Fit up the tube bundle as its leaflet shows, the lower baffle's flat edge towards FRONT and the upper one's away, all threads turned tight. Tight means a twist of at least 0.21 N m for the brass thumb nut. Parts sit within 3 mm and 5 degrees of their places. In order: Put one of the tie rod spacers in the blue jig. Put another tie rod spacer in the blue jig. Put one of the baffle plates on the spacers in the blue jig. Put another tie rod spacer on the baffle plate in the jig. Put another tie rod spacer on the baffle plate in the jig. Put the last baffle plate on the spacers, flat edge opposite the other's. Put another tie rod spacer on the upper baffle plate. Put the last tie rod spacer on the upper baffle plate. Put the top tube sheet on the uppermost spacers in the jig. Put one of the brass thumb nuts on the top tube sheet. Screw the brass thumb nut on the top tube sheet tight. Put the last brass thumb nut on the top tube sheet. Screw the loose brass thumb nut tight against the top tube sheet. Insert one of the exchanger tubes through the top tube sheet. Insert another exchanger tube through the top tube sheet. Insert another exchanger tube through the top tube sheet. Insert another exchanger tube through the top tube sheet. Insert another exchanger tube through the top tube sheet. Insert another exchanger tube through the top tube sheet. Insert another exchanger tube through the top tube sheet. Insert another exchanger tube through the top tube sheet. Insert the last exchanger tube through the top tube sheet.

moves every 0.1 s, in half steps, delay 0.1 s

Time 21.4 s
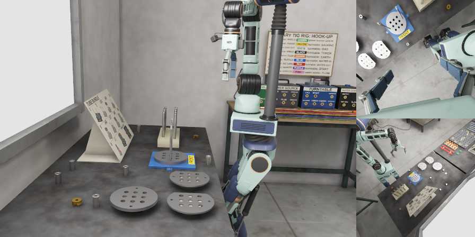C513 R553534575500600500535499594138e590457655

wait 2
R497500500500498500500
R490502502500496500500
R483502504500494500500
R476502506499492499500
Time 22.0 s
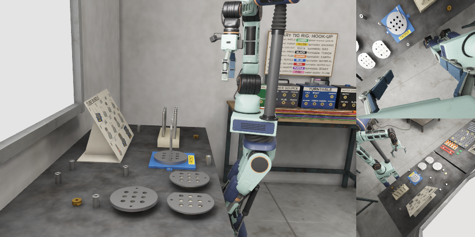C513 R551534576500600501532499595138e590457655

R472504507499490499500
R465504509499488501500
R460506512499484501500
R454506515497482500500
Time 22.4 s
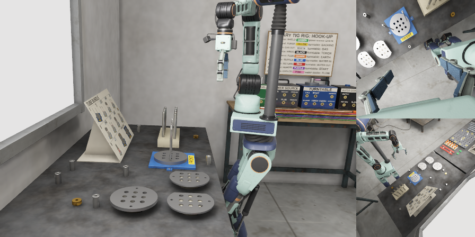C513 R544535578501600500523500597138e590457654

R449508519497482500500
R443508524499480501500
R439510529499478501500
R435510533497476500500
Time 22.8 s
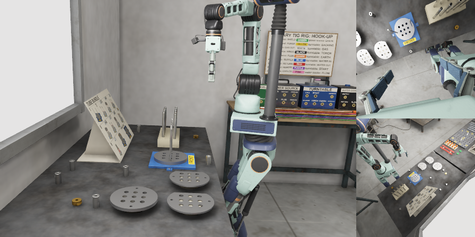C513 R532537583501600498508502600138e589457651

R431510538497474500500
R429512544496474502500
R429514549497472503500
R430514558496472504500e484502494
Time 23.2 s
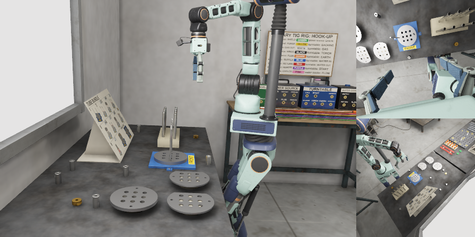C513 R517539593502600496488504599138e587458647

R428514562496472504500e480502498
R419516578496468504500e473502500
R415518593493462505500e469504502
R416520600493464505500e469504505
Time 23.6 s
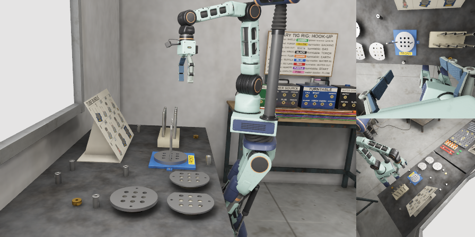C513 R502543607501600493466507594138e582458647

R433518593495470506500e472504507
R446516588496472507500e475504510
R451516591498472509500e478504513
R454514593498472509500e478504515
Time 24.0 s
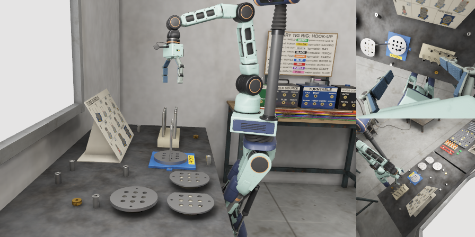C513 R489547627500599489446509584138e576459649

R460514593498474509500e478504518
R466514593498476509500e480504520
R473514591498476509500e481504521
R478514588499478507500e484504521
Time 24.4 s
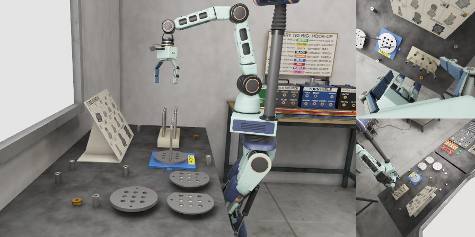C513 R482550647497599486430508571138e571460653

R482514583500480508500e487504523
R487512577500482508500
R491510573500484508500
R494508564499484507500
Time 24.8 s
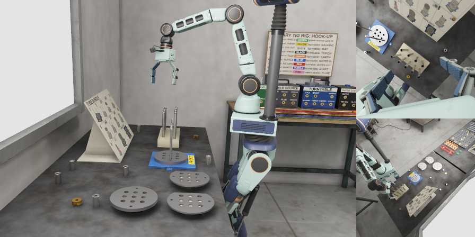C513 R479552664493598484420504560138e568461658

R496508558500486506500
R499508550500490506500
R499506540500492506500e500500518
R500504530502494504500
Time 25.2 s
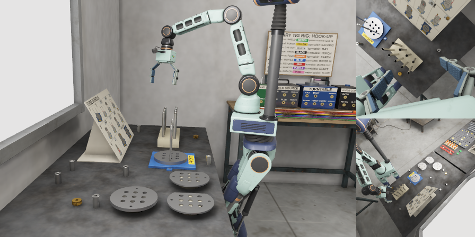C513 R479554675491598483415501553138e567461661

R500502521500496503500
R499502510
hold
hold
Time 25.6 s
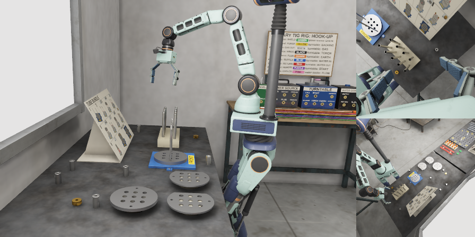C513 R479554678490598482414500551138e567462663

hold
E500502
E500519
E500546
E500572
E500580
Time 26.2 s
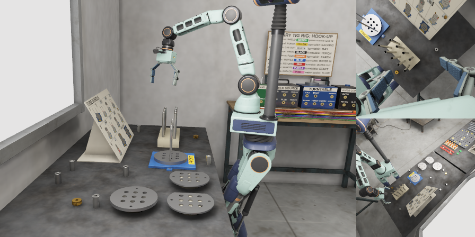C513 R479554678490598482414500551138e567462663

E500565
hold
hold
hold
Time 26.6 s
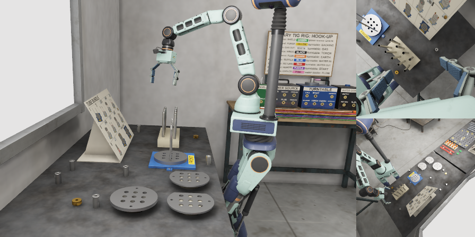C513 R479554678490598482414500551138e567462663

hold
hold
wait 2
R488518505503500500460
R471538512505500497460
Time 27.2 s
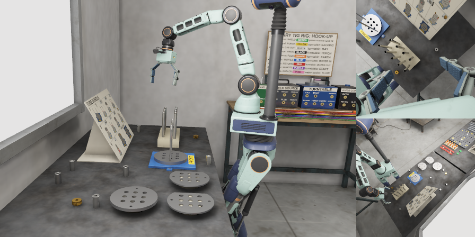C513 R478555678490598483414500551138e566462663

R456560517507500495460
R444574520510500495460
R442578523510500495460
R439582523510500495460
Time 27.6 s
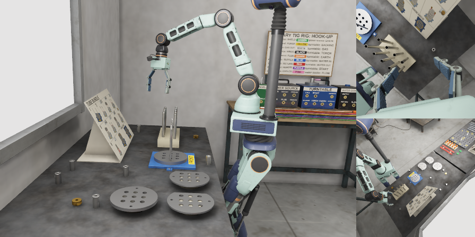C513 R468568682494599488414500551098e550469666

R439584523508500497460
R438582522510500498468
R436580523511500497500
R439582523511500497500
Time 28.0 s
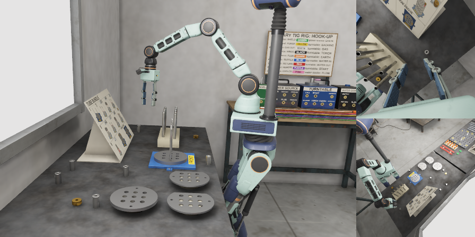C513 R455586687498600495414501551044e533482668

R446580522510502498500
R458574517507502498500
R476556508
R490540505
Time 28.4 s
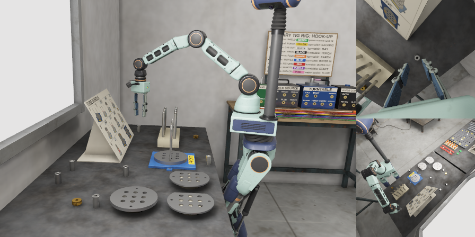C513 R445603691501600500414501551044e521495669

R499522501
R500512500
R500506500
R500502500
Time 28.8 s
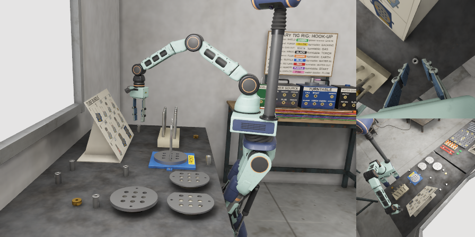C513 R445607691500600500414500551044e521497670

hold
hold
R501520499
R501540499
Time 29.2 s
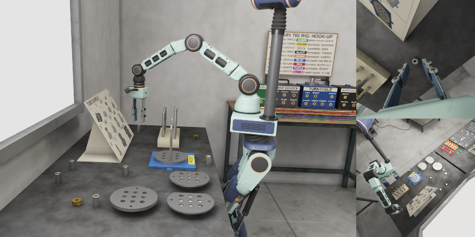C513 R445608691500600500414500551044e520497670

R501548499
R500538500
R500526500
R500514500
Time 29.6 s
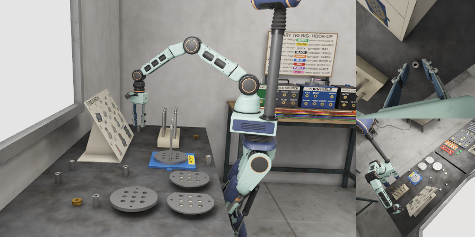C513 R445617691500600500414500551044e518501670

R500506500
hold
hold
hold
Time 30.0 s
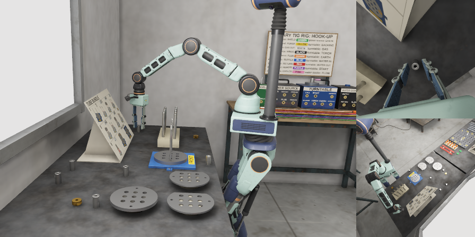C513 R445618691500600500414500551044e518501670

R500498500500500500460
R500500500500500500460
R500500500500500500460
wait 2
R500500500500500500460
R500500500500500500467
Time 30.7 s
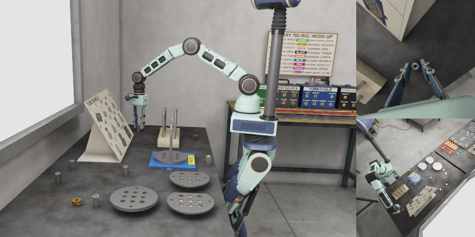C513 R445618691500600500414500551022e518501670

hold
hold
hold
R500488500
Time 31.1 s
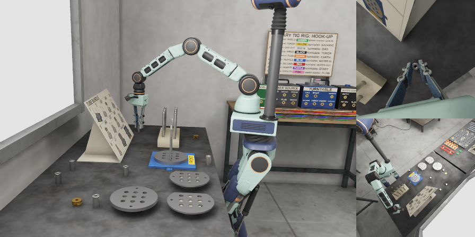C513 R445618691500600500414500551021e518501670

R499464499
R502438489
R510422468
R515424444
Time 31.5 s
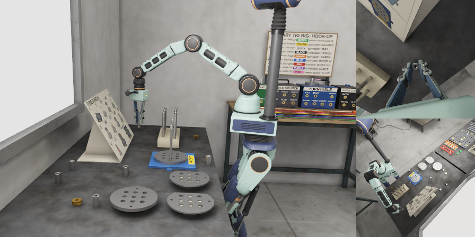C513 R446607688500600500414500551021e522495668

R521440422
R526454408
R529460405
R530462406e532464449
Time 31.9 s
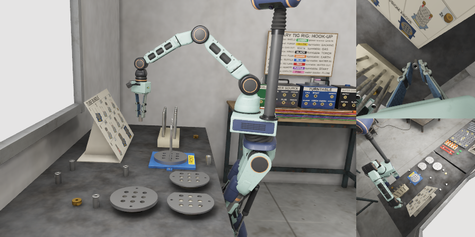C513 R451595669500600501414499552021e529484659

R533462406e535466451
R536462406
R539464409
R540464410
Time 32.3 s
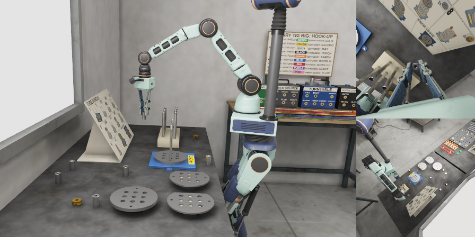C513 R458587649500600501414499552021e538477649

R543464410
R547464411
R549464412
R550464414
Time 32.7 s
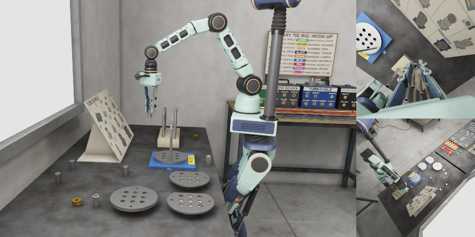C513 R468579629500600501414499552021e547471643

R553464416
R556464416
R558466417501500499500
R561468420
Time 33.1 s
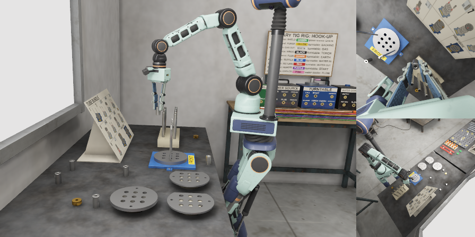C513 R480571611500600501414499552021e556466639

R561468420
R557472427
R550482438
R536496454
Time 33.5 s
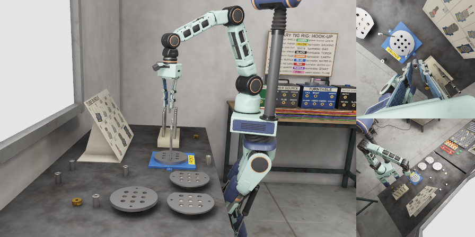C513 R492566595500600502414499552021e563464637

R520512475
R508520488
R501516496
R501508499
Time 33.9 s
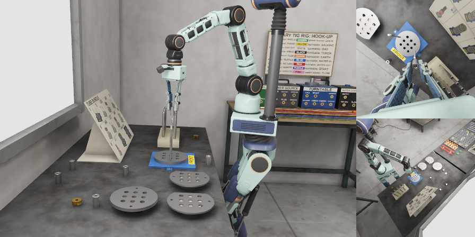C513 R495569591500600501414500552021e563464636

hold
R500502500
hold
hold
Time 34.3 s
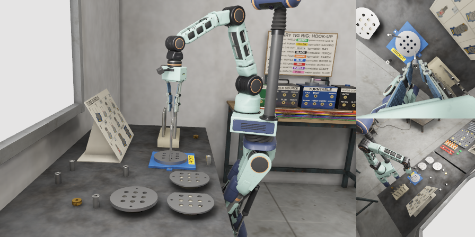C513 R495570591500600501414500552021e563465636

hold
R498504496
R498510493
R497514495
R499518499
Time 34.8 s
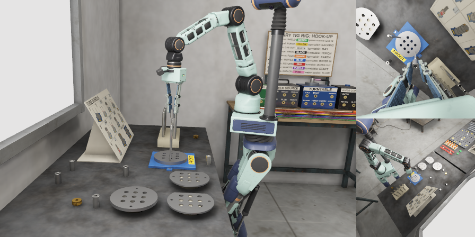C513 R494571590500600501414500552021e562465635

R500528500
R500542500
R500562500
R500580500
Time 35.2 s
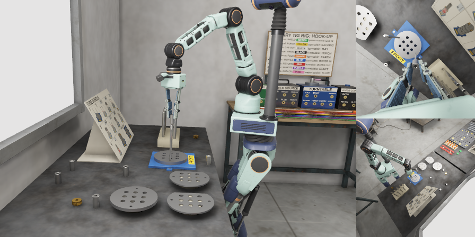C513 R494581590501600501414500552021e558467633

R500590500
R499590501e467524471
R499586501
R499578501
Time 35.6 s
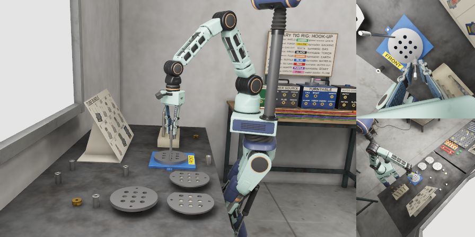C513 R494600590501600501414500551021e550473627

R499560501
R499540501
R500522503
R499512501
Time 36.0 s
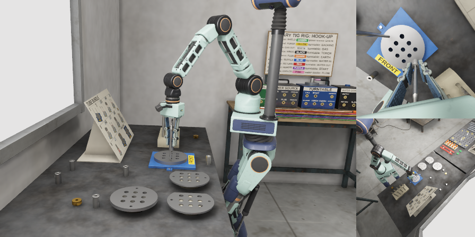C513 R494611590500600501414500551021e546477624

hold
hold
hold
R499498501500500500523
R499494501
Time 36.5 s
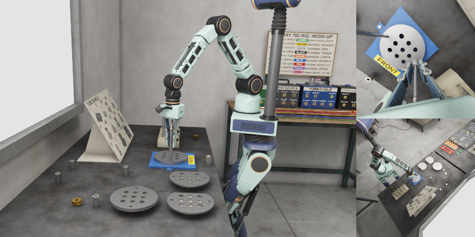C513 R494611590500600501414500551021e545477624

R499476501
R503454500
R503428500
R501408499
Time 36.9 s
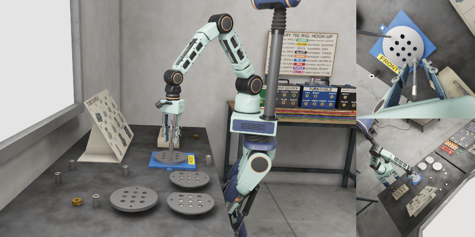C513 R494602590500600501414500552044e550473627

R500398500
R503398500
R521406500
R543418500
